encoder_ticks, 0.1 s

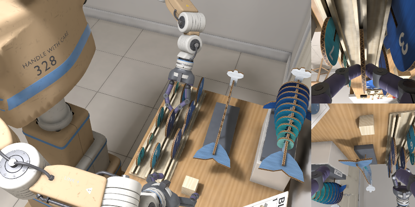R joints 80 25 -75 42 -70 30 -63, 543 -159 208, 11 74 -67, -99 15 1, 89, tips 0 -53 146, 0 53 146. L joints 69 48 -85 94 -53 10 -44, 400 179 109, 3 -60 -80, 100 5 0, 0, tips 0 9 146, 0 -8 146. Torso joints 565. Base. Camera 678 -601 1007, -28 63 -73, 91 41 0
2964,2336,1195,2522,1253,2388,1332,89,0,-53,146,0,53,146,2831,2593,1083,3121,1447,2167,1547,0,0,9,146,0,-8,146,565,0,0,2048

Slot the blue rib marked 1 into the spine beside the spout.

2964,2337,1197,2525,1252,2386,1333,89,0,-54,146,0,53,146,2863,2621,1087,3180,1440,2155,1617,0,0,-5,140,0,11,138,565,0,0,2048
